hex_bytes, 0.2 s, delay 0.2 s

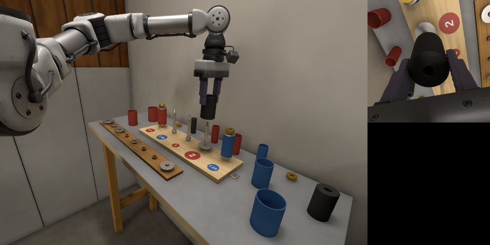R 88 121 540, -1 100 0, -78 -1 -63, 48. Base. Camera 327, 2 35 94, 100 -4 0

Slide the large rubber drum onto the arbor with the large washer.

7FA7FA8058008008009EC800800800
